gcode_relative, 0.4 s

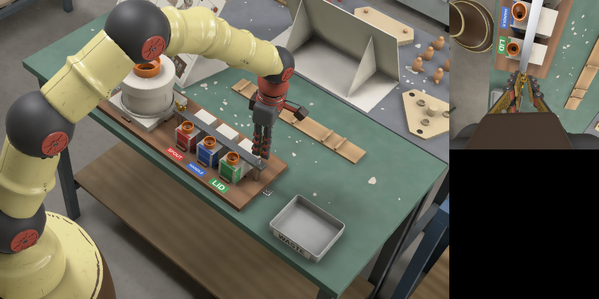R 669 -46 125, 0 0 -100, 92 40 0, 14. Camera -153 -745 1316, 46 47 -75, 76 -65 6

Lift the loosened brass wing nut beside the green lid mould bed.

G91 G1 X16.7 Y-0.8 Z0.5 A0.4 B-0.1 C-43.1 S8.0
